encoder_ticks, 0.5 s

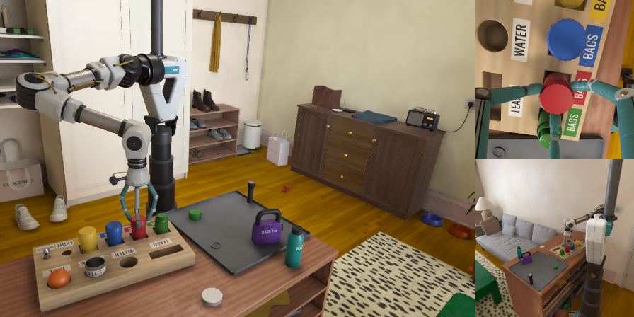R joints 44 84 -68 124 72 -73 -97, 396 -433 102, 0 0 -100, -76 65 0, 46, tips 0 -27 198, 28 16 199, -26 14 199. Torso joints 441. Base. Camera 1262 -1061 738, -56 75 -35, 78 62 8
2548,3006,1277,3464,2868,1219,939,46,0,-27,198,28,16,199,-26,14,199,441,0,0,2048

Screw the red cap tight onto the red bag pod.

2572,3007,1245,3464,2866,1225,1816,31,0,-10,194,3,4,192,-1,3,192,441,0,0,2048
